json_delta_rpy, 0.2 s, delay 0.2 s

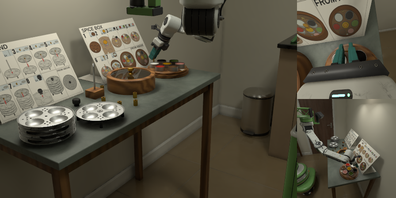R 880 -504 79, 54 0 -84, 0 -100 0, 16. Base. Camera -216 1054 546, 55 -76 -35, -81 -58 -2

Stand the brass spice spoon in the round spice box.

{"arm": {"position": {"x": 0.2, "y": 0.1, "z": -1.6}, "grip": 0.10}}
